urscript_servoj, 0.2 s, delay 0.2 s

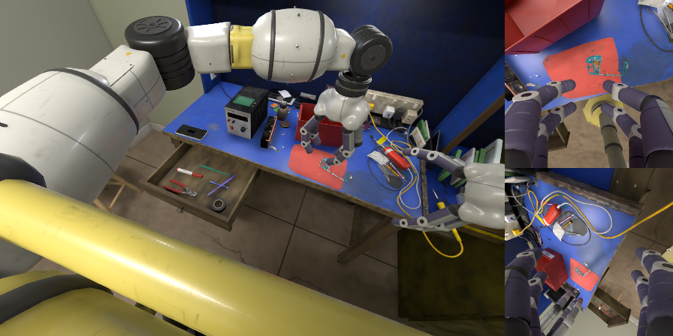R joints 109 76 -115 132 -107 46 52, 636 -351 870, 50 39 -78, -82 -7 -56, 202, tips 30 -117 235, 29 117 235, -29 117 235, -29 -117 235. L joints 97 6 -93 78 -83 90 -41, 708 -62 883, 0 0 -100, -39 -92 0, 59, tips 29 43 235, 29 -42 235, -29 -42 235, -29 42 235. Torso joints 543. Camera 143 25 1402, 59 21 -78, 33 -94 0
servoj([1.9035, 1.3315, -2.0039, 2.3106, -1.8593, 0.7955, 0.8991]) # right
rq_move(0) # right
set_thumb([0.030, -0.117, 0.235]) # right
set_index([0.029, 0.117, 0.235]) # right
set_middle([-0.029, 0.117, 0.235]) # right
set_ring([-0.029, -0.117, 0.235]) # right
servoj([1.6963, 0.1055, -1.6227, 1.3639, -1.4405, 1.5639, -0.7194]) # left
rq_move(181) # left
set_thumb([0.029, 0.043, 0.235]) # left
set_index([0.029, -0.042, 0.235]) # left
set_middle([-0.029, -0.042, 0.235]) # left
set_ring([-0.029, 0.042, 0.235]) # left
set_torso([0.543])

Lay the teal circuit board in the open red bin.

set_index([0.029, 0.116, 0.235]) # right
set_middle([-0.029, 0.116, 0.235]) # right
set_ring([-0.029, -0.116, 0.235]) # right
servoj([1.6722, 0.0799, -1.6321, 1.3132, -1.4608, 1.5383, -0.7544]) # left
rq_move(196) # left
set_thumb([0.029, 0.036, 0.234]) # left
set_index([0.029, -0.035, 0.234]) # left
set_middle([-0.029, -0.035, 0.234]) # left
set_ring([-0.029, 0.035, 0.234]) # left
